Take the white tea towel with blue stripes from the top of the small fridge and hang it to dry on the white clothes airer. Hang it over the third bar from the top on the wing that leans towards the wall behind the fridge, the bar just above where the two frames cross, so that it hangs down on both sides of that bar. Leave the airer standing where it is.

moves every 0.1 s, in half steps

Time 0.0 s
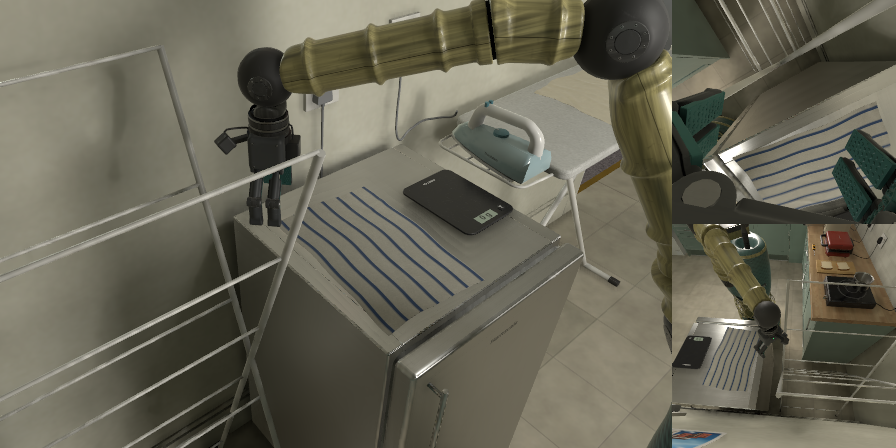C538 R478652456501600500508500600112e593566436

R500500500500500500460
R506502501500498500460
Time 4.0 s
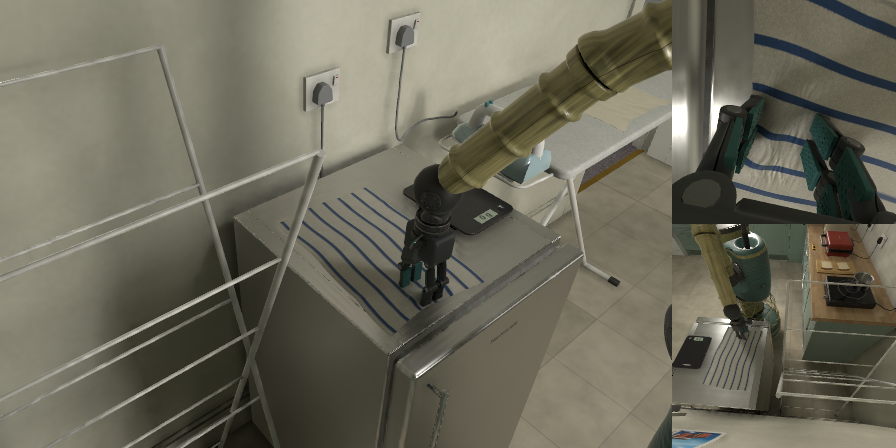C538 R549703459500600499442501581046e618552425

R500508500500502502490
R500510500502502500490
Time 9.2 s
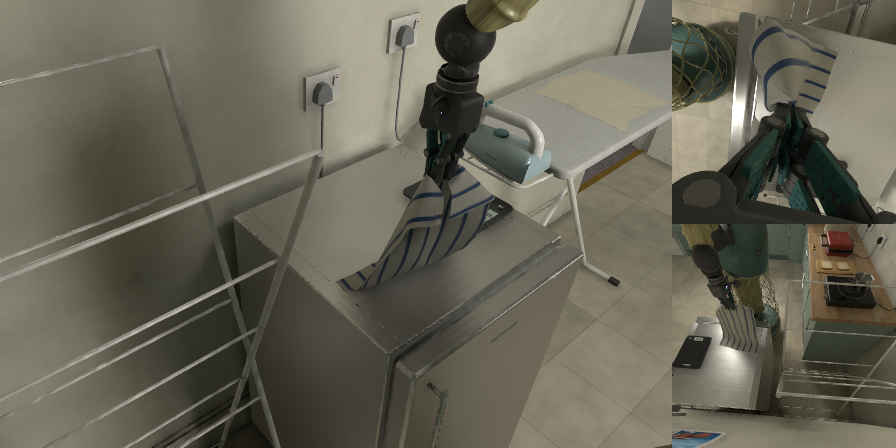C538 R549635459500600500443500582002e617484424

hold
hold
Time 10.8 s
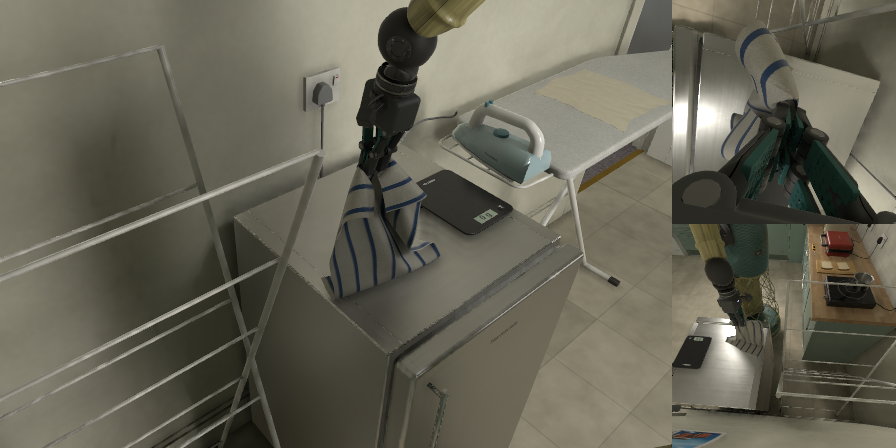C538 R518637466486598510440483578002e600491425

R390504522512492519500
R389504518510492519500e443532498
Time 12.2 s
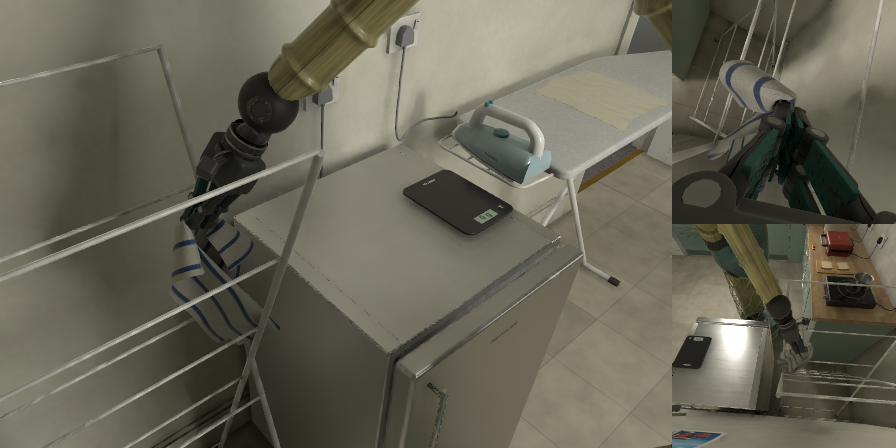C538 R448648435450586492438471573002e567518438

R427530440487496506500
R425530440487498506500
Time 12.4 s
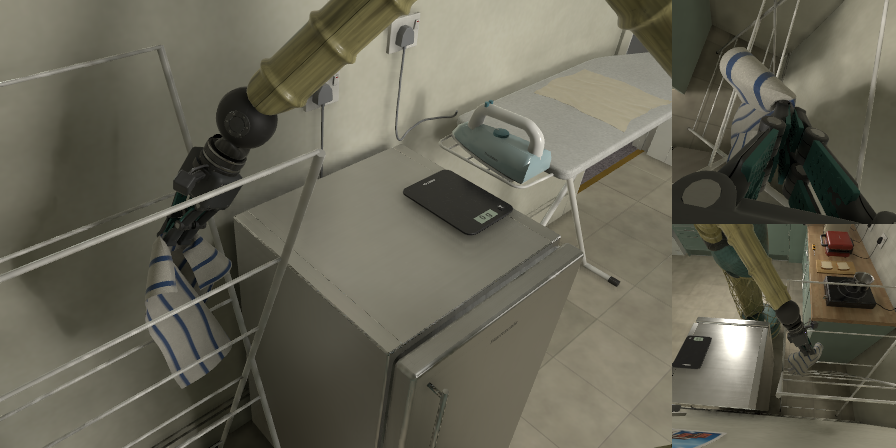C538 R440652429449585487438473573002e561524439

R425530438487498506500
R427534438489496505500
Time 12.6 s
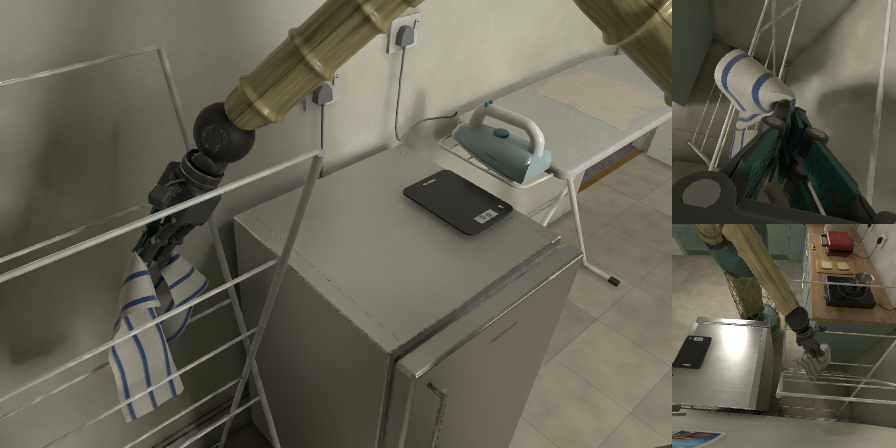C538 R432655422448583483438476574002e556531439

R434538451489496505500
R442544468491498507500
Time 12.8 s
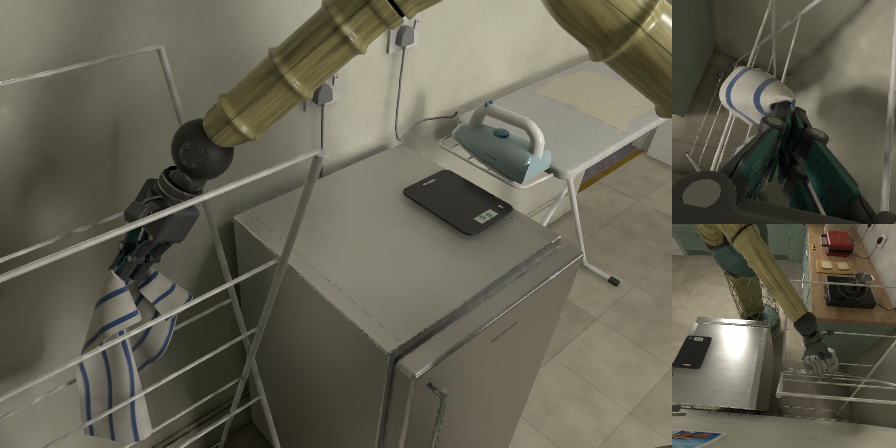C538 R424659417447582479437478574002e551539439

R453554491495498509500
R463564510499498510500
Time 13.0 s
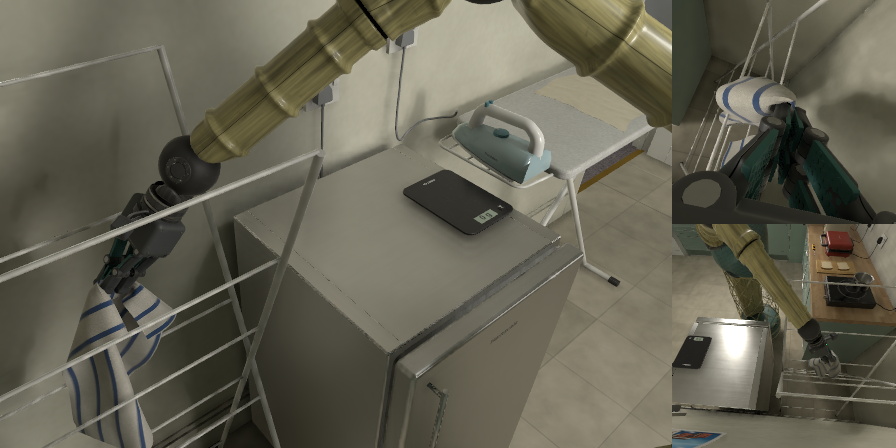C538 R419665415445580477437478574002e547547440

R470570521499498510500
R473572527501500510500
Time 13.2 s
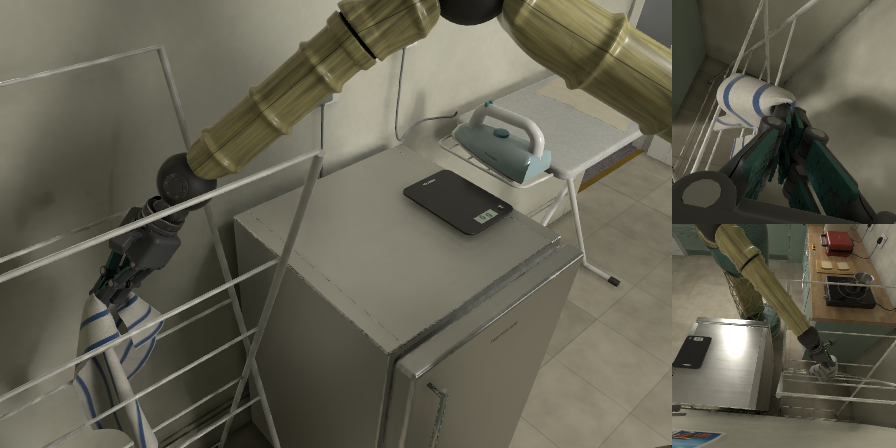C538 R415673417442578477437475574002e544555444

R474570533505500511500
R474568537510498513500
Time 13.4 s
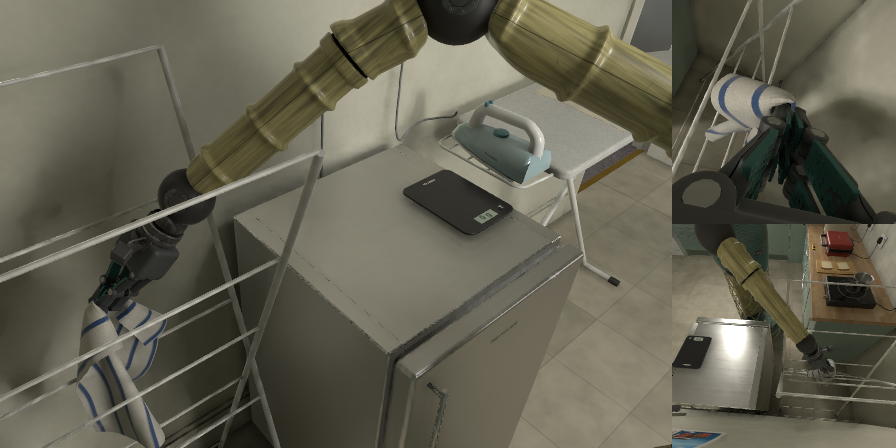C538 R412680421439576478438472573002e542562447

R473562543516500516500
R472556551524502519500
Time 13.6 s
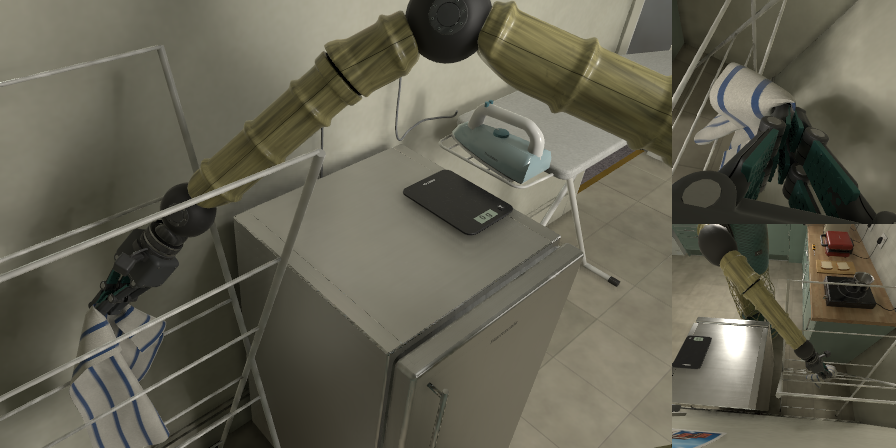C538 R409687426435574482439465571002e540569448

R472554551524502517500
R473554545522502514500
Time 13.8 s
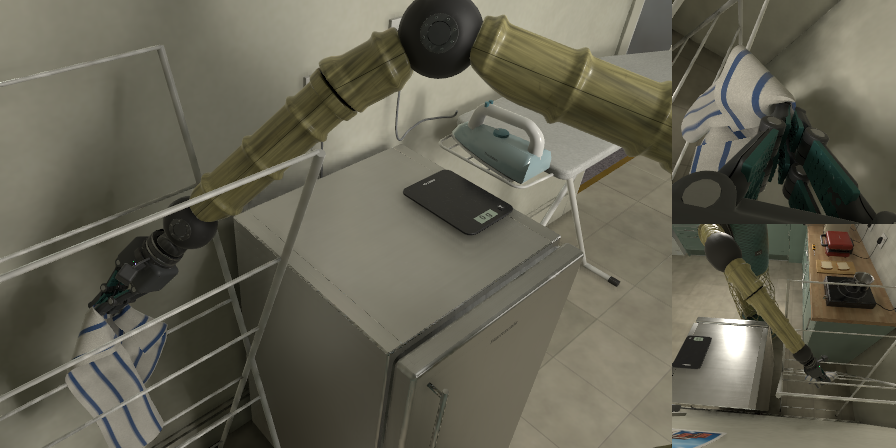C538 R406693431431571488442455568002e538574446

R478558541517504508500
R481556532510504501500
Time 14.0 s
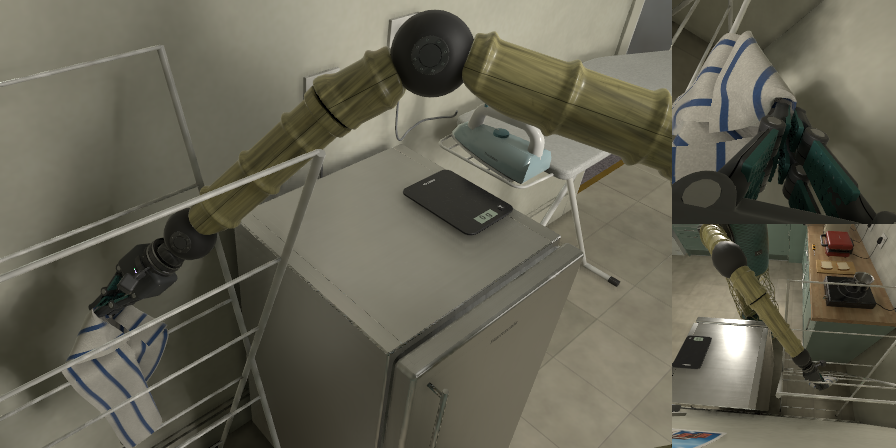C538 R403700436428569493444449565002e535580444

R488542521
R493524513504502500500
